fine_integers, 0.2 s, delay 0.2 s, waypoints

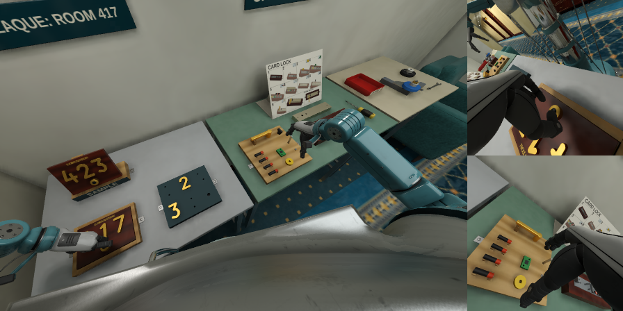R 413 -355 189, 0 0 -100, 100 0 0, 96, tips 15 -12 123, 21 106 124, 4 106 125. L 254 413 50, 0 0 -100, 11 99 0, 16, tips 22 -25 107, 17 -66 108, 7 -45 63. Base. Camera 94 -18 676, 55 -14 -82, -25 -97 0
41256,-35524,18903,22203,22220,-7,9600,1502,-1200,12308,2122,10562,12426,404,10631,12533,25393,41311,5042,1736,31360,-24,1560,2167,-2480,10679,1742,-6581,10781,655,-4500,6318,0,0,0

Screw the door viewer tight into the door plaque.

41235,-35526,18882,22203,22218,-9,9600,1500,-1198,12309,2123,10560,12426,403,10630,12534,23296,39578,14442,-605,31411,-88,4511,1535,-479,12321,1543,-8736,12370,656,-4394,7301,-25,4,1
